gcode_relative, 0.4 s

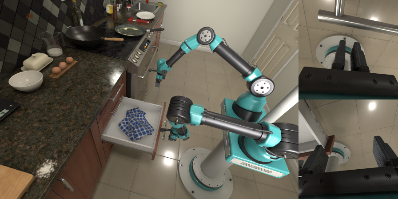R 684 -361 705, 0 0 -100, 0 -100 0, 94. L 450 39 501, 11 0 -99, 7 -100 0, 15. Camera 551 712 1522, 13 -70 -70, -95 -28 11

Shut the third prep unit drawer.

T2 G91 G1 X36.1 Y2.5 Z-0.5
